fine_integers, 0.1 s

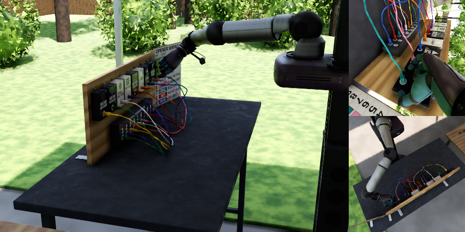R 698 -308 193, 75 -6 -66, -4 99 -13, 40, tips 15 9 116, 15 83 116, 7 44 70, -10 41 62, -22 39 56. Base. Camera 82 1642 645, 26 -92 -31, -96 -27 0
69841,-30821,19345,-1136,22892,-1328,3960,1485,907,11611,1481,8318,11610,653,4415,7042,-997,4079,6215,-2152,3913,5650,0,0,0

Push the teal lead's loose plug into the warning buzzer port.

65885,-30828,21682,-1136,22904,-1321,4099,1297,843,11782,1469,8548,11843,652,4325,7366,-1002,4052,6416,-2154,3938,5797,-19,-3,-2
